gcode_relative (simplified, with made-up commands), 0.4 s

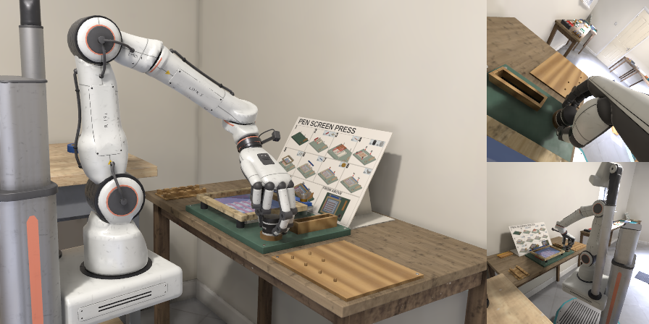R 389 -197 45, -1 0 -100, -13 -99 0, 47, tips 20 32 177, 34 100 178, 9 100 178, -14 61 81, -31 59 73. Base. Camera -494 -1095 455, 64 74 -20, 76 -65 3

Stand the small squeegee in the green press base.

G91 G1 X-0.5 Y0.0 Z2.8 A0.0 B0.0 C0.0 S52.0
M100 (thumb) 0.5 1.0 0.0
M100 (ring) -0.4 -2.1 7.8
M100 (little) 1.1 -2.7 8.8
